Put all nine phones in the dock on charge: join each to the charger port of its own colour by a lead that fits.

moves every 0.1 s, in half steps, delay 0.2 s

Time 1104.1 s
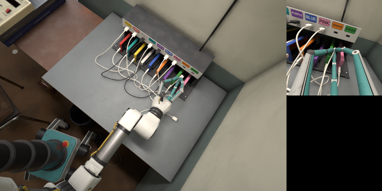C571 R558690335556520580576526440002t500493700i507504701m493504701e448670217

Rt500509496i486492494m514491494
hold
hold
hold
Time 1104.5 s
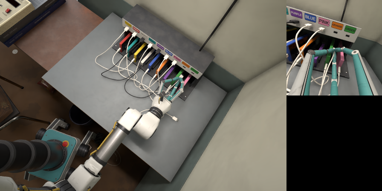C571 R558690335556520580576526440000t500494699i506502700m493504700e448670217

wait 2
R494494495t500510496i486493494m514492494
R494490493m515491494
R493488490
R492486488
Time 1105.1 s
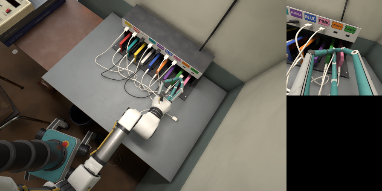C571 R558690335556520580576526440000t500494699i505502700m493504700e448670217

R490484486
R490482486500498500500
R488480487
R488478487498496501500
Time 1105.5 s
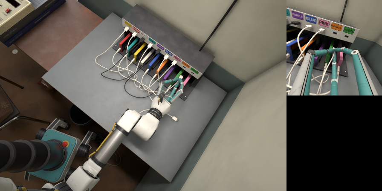C571 R557688333556520580576526440000t500494699i505502700m493504700e447670215

R488476489498496501500
R489474491498496501500
R489474491499494502500
R489474491e528480467
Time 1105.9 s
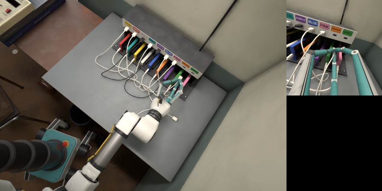C571 R556685332555521581577526441000t500494699i505502700m493504700e448669211

R491472492499494502500e534478465
R492472494498492501500
R493472496498492501500
R493472498498492501500
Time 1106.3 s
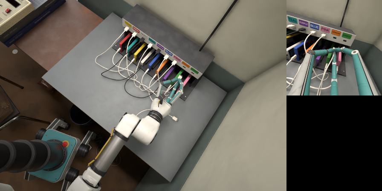C571 R554682331553522582578526443000t500494699i505502700m493504700e450667207

R493474498499492502500
R494476500499492502500
R493476504498492501500
R493480504500494500500
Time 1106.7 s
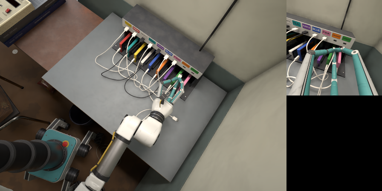C571 R553679330549524584580526446000t500494699i505502700m493504700e455663203

R493482506500494500500
R493484506
hold
hold
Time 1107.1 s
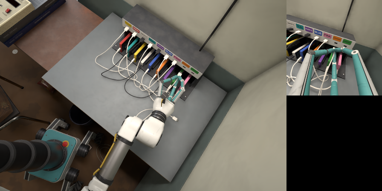C571 R552675331545524586582527449000t500494699i505502700m493504700e459660200

hold
hold
hold
R498496501503502495500
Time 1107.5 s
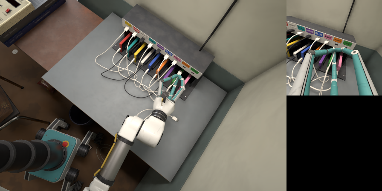C571 R552674332545524586582527450000t500494699i505502700m493504700e460660200

R497498503506504492500
R497500503509506489500
R495502504513508486500
R495504504514510483500
R493504506515510481500
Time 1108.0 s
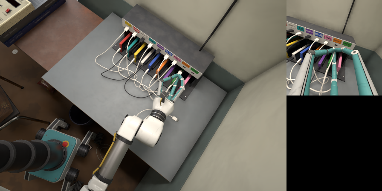C571 R552674332547520586582525449000t500494699i505502700m493504700e455663202

R493502506515510481500
R495502506513510481500
R495500506512510484500
R497502503511508486500
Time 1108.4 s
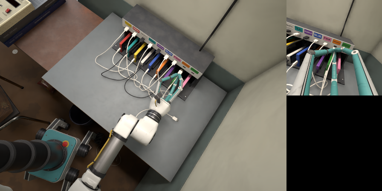C571 R552674333553508584582521446000t500494699i505502700m493504700e447668208

R497500503508506491500
hold
hold
hold
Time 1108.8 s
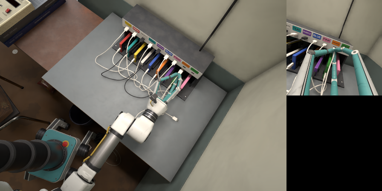C571 R552674333557500582581518444000t500494699i505502700m493504700e444669211

hold
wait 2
R499498502
R500500506502500501500
R502502508
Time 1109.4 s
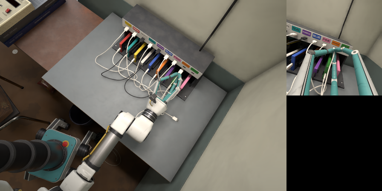C571 R552674333557499582581518444000t500494699i505502700m493504700e443670212

R505502509
hold
R502498506
hold
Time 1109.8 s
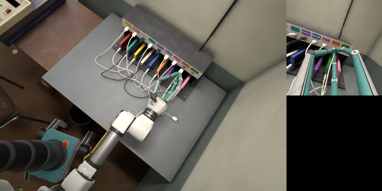C571 R553675335557499582581519444000t500494699i505502700m493504700e444670214

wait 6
R498498501
hold
R501498502
R501498504
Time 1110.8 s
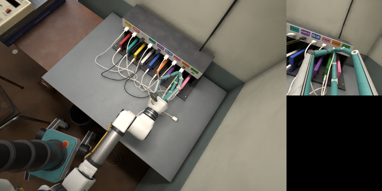C571 R554675335557499582581519444000t500494699i505502700m493504700e444670214

R501498504
R501498504
hold
hold
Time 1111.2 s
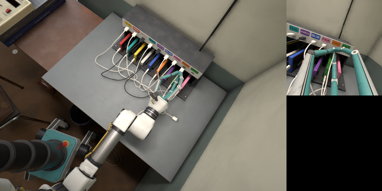C571 R554675336557499582581519444000t500494699i505502700m493504700e445670215

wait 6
R498498501
R501498502
hold
hold
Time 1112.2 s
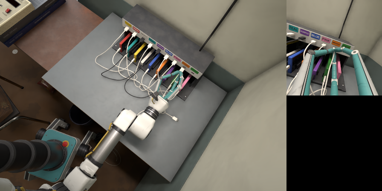C571 R555676336557499582581519444000t500494699i505502700m493504700e445670215

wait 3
R498496501
hold
hold
R499496502
hold
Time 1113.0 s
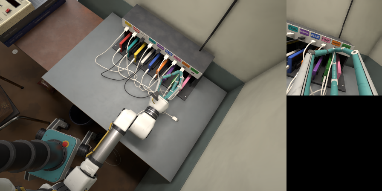C571 R555675336557499582581519444000t500494699i505502700m493504700e445670215

R499496504
hold
hold
hold
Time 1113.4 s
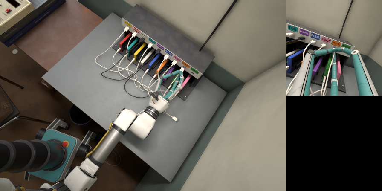C571 R555675337557499582581519444000t500494699i505502700m493504700e445670216

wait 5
R501498504t500514494i481490491m520488491
R502498506t500515494i480490490m521488490
Ri479490490
R502496508
R502496508
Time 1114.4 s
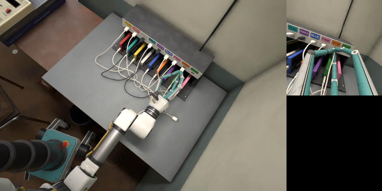C571 R555676337557499582581519444000t500495699i505502699m494504700e446670216

R503496510
hold
hold
hold
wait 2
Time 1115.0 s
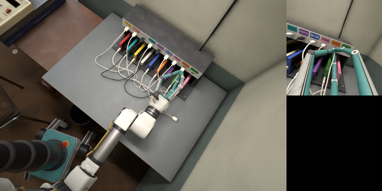C571 R555675337557499582580519444000t500495699i505502699m494504700e446670216

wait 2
R503496510t500518493i475487488m525485488
Rm526485487
R505496511t500519492i474487487
R506498513
R506498513
R506498513
hold
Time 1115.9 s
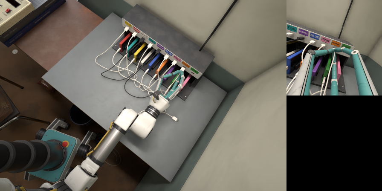C571 R556675337558499582580519444000t500495698i505502699m494504700e446670217

hold
hold
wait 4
R504496513t500521491i471485485m530482484
R503496516t500522491i470484485m531482484
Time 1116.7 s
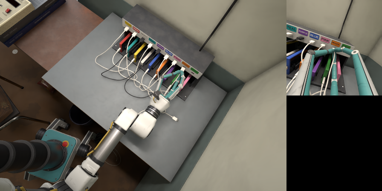C571 R556675337557499582580519444000t500496698i505502699m494504700e447670217

R503496518t500522490i470484484
hold
R506498519
R506498519
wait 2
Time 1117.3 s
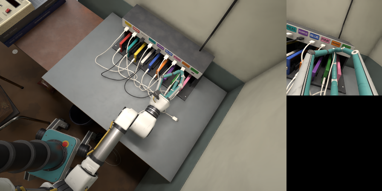C571 R556675338558499582580519444000t500496698i505502699m494504700e446670217

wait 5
R504496513t500519492i473485487m528483486
R501496510t500517493i475487488m526484487
R497496505t500516494i477488490m524485489
R496496499t500515494i478488490m523486489
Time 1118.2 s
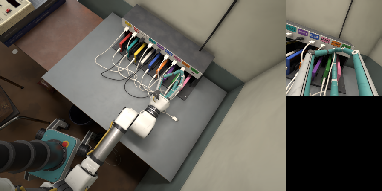C571 R556675338558499582580519444000t500496698i505502699m494504700e446670217

R493496496500500500500t500514495i479489491m522487490
R494496493m521486490
R493496492i479493492m518486491
R493496492t500507498i484497495m512489494
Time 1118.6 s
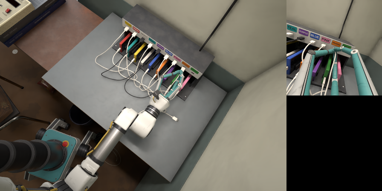C571 R555676337558499582580519444000t500497698i506498699m497506699e446670217

Ri485498495
R496496495t500508497i483497494m512488494
Rt500507497i484498494m510489494
hold
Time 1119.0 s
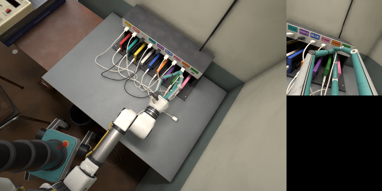C571 R555675336558499582580519444000t500498698i506496699m498506699e445670216

hold
R500496500i484499495
Rt500506498
R501496502
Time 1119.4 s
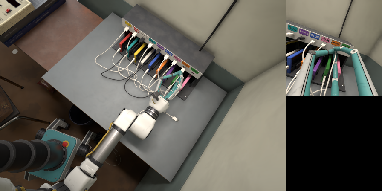C571 R555675336558499582580519444000t500498698i507496699m499506699e445670215

R501498504i485499495
Rt500508497i483498494m511489494
Rt500509496i481497493m513488492
Rt500511496i480496493m515487492
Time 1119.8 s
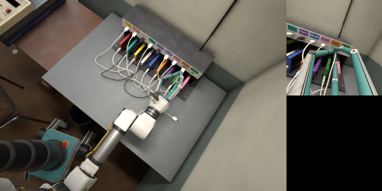C571 R555675336558499582580519444000t500498698i506496698m499505699e445670216

R501496504
Ri480496493
hold
hold
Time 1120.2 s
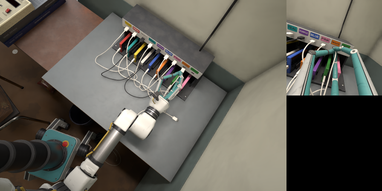C571 R555676336558499582580519444000t500498698i506496698m499505699e446670216

hold
R499496502
R498494501
R498496499
R495496497
